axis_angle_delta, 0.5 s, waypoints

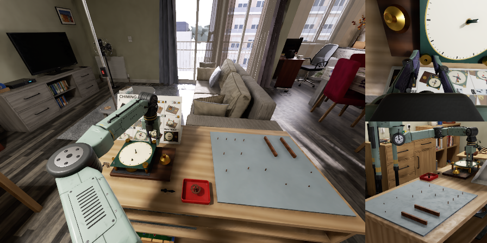R 833 50 95, 0 0 -100, 23 97 0, 32. Base. Camera 243 -14 605, 82 -13 -56, -16 -99 0

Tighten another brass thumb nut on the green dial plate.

position: -0.1 0.0 0.0; rotation: 0.00 0.00 1.00 54.6; gripper: 3.3
base: 0.0 0.0 0.0
